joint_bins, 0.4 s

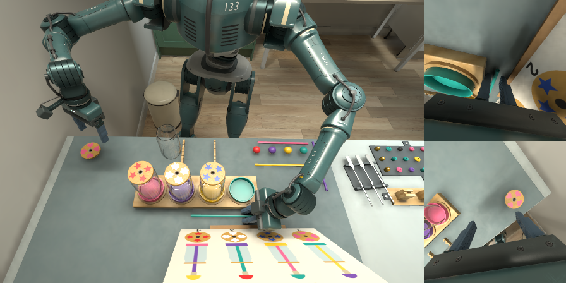R joints 71 57 -66 105 73 -95 59, 483 -291 164, 17 -4 -98, -26 -97 0, 86. L joints 71 41 -88 61 -69 60 -68, 583 236 28, 11 -49 -87, 97 23 0, 19. Torso joints 416. Base. Camera 770 156 726, -52 -11 -84, -24 97 2

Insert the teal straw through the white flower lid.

128 128 128 128 128 128 128 200 128 128 128 128 128 128 128 4 128 128 128 128
